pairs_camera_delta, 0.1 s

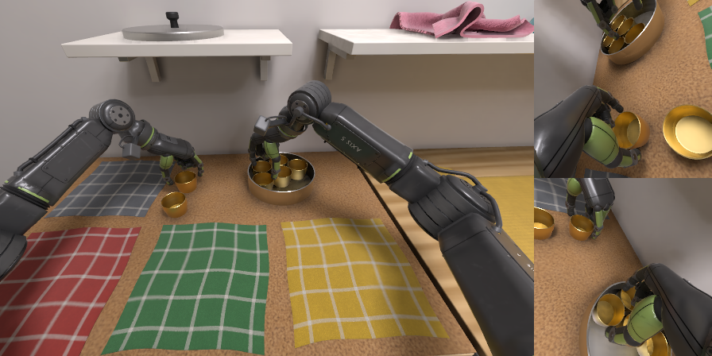R -9 -27 584, -4 80 59, -67 -46 58, 42, tips 15 7 124, 15 86 126, 6 44 74, -10 40 66, -22 40 59. L -228 -3 620, -4 73 68, -88 29 -37, 44, tips 15 -6 124, 15 -87 125, 6 -44 74, -10 -40 66, -21 -39 59. Base. Head -3 38. Camera 1222, 0 -79 -62

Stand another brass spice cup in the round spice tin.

R: position x=+15 y=+1 z=-11 rotation rx=-0.1 ry=+1.6 rz=+1.2 grip=-1 thumb thumb_x=+0 thumb_y=-1 thumb_z=+0 index index_x=-1 index_y=+1 index_z=+0 middle middle_x=+0 middle_y=+0 middle_z=+0 ring ring_x=+0 ring_y=+0 ring_z=+0 little little_x=+0 little_y=+0 little_z=+0 | L: position x=+0 y=+1 z=+0 rotation rx=+0.0 ry=+0.0 rz=+0.1 grip=+1 thumb thumb_x=+0 thumb_y=+0 thumb_z=+0 index index_x=+0 index_y=+0 index_z=+0 middle middle_x=+0 middle_y=+0 middle_z=+0 ring ring_x=+0 ring_y=+0 ring_z=+0 little little_x=+1 little_y=-1 little_z=+0 | base forward=+0 left=+0 turn_left=+0.0
